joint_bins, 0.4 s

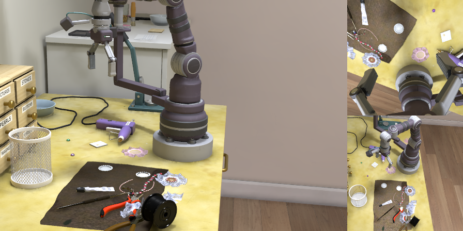R joints 5 11 -2 84 -4 85 -3, 247 -27 1066, 0 0 -100, -1 -100 0, 85. Camera 881 1045 1337, -60 -74 -29, -78 62 4

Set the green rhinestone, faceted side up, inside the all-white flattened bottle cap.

166 149 105 148 113 87 107 78
